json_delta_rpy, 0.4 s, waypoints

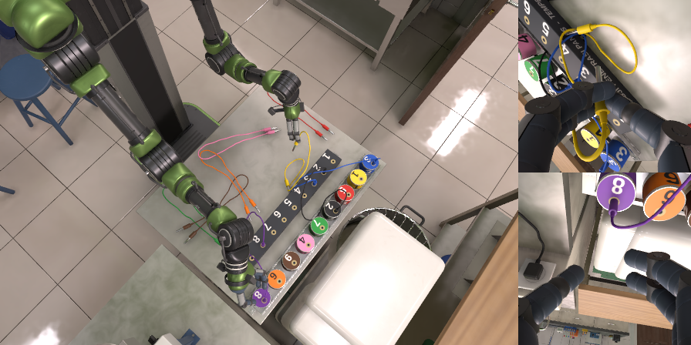R 837 -340 222, 53 -2 -85, -24 96 -17, 36, tips 0 -27 146, 12 26 147, -12 26 146. L 588 165 136, 52 -35 -77, -38 72 -59, 0, tips 0 9 144, 12 0 144, -12 -13 147. Base. Camera 855 -362 1369, -21 26 -94, 76 65 1

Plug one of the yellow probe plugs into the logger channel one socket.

{"right": {"position": {"x": 0.0, "y": 0.0, "z": -0.3}, "thumb": {"thumb_x": 0.0, "thumb_y": -0.1, "thumb_z": 0.0}, "index": {"index_x": 0.0, "index_y": -0.1, "index_z": 0.1}, "middle": {"middle_x": 0.0, "middle_y": 0.9, "middle_z": 0.2}}, "left": {"position": {"x": 24.9, "y": 13.0, "z": 24.8}, "rotation": {"roll": -19.7, "pitch": 1.7, "yaw": 41.0}, "thumb": {"thumb_x": 0.0, "thumb_y": -6.8, "thumb_z": -2.9}, "index": {"index_x": 0.0, "index_y": 1.5, "index_z": -0.8}, "middle": {"middle_x": 0.0, "middle_y": 12.8, "middle_z": -5.2}}, "base": {"forward": -0.1, "left": -0.2, "turn_left": 0.0}}
